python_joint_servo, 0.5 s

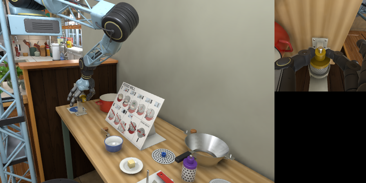R joints 58 100 36 137 -142 44 -87, 322 109 153, -2 36 -93, -100 -5 0, 20, tips 0 -23 175, 30 95 176, 0 21 177, -30 95 176. Torso joints 957. Camera -10 -1066 592, 52 80 -30, 84 -54 3
arm.servo_j([1.011, 1.753, 0.633, 2.383, -2.472, 0.774, -1.510])
arm.gripper.move(0.020)
arm.move_thumb(0.000, -0.023, 0.175)
arm.move_index(0.030, 0.095, 0.176)
arm.move_middle(0.000, 0.021, 0.177)
arm.move_ring(-0.030, 0.095, 0.176)
torso.move(0.957)

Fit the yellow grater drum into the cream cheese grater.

arm.servo_j([0.948, 1.823, 0.670, 2.377, -2.493, 0.848, -1.449])
arm.gripper.move(0.006)
arm.move_thumb(0.000, 0.005, 0.162)
arm.move_middle(0.000, -0.021, 0.154)
torso.move(0.958)
